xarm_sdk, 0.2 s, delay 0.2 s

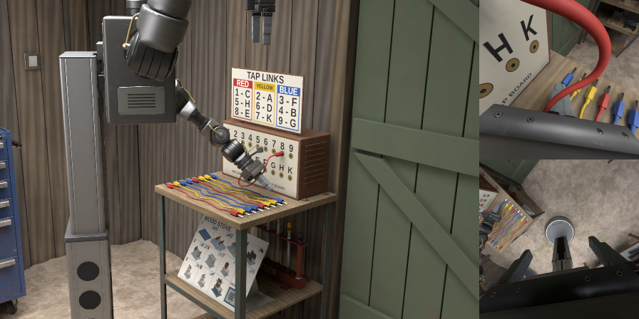R 378 -77 1444, 0 0 -100, 0 -100 0, 110. L 552 403 851, 65 -41 -64, -60 -79 -11, 0. Base. Camera 1 -1576 1510, 20 94 -26, 98 -21 2
right.set_servo_cartesian([378.0, -77.4, 1444.3, -180.0, 0.0, 0.0])
right.set_gripper_position(850)
left.set_servo_cartesian([552.2, 403.0, 851.0, -170.5, -49.5, -44.7])
left.set_gripper_position(0)
base.move(0.0, 0.0, 0.0)

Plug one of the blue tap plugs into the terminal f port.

right.set_servo_cartesian([378.6, -77.2, 1444.0, -180.0, 0.0, 0.0])
left.set_servo_cartesian([558.0, 384.0, 844.8, -170.5, -49.5, -48.1])
left.set_gripper_position(232)
base.move(0.1, 0.0, 0.0)
